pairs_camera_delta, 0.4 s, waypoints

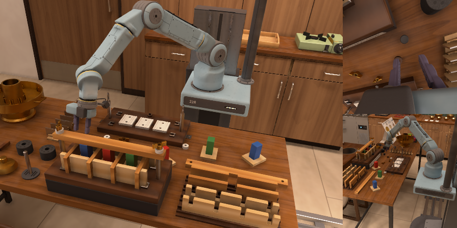R -316 59 1091, -14 95 28, -93 -23 29, 37. Base. Camera 704, 5 -86 -51

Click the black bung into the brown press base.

position x=-6 y=+19 z=+1 rotation rx=-1.5 ry=-6.8 rz=-2.9 grip=-3 | base forward=+0 left=-1 turn_left=+0.0
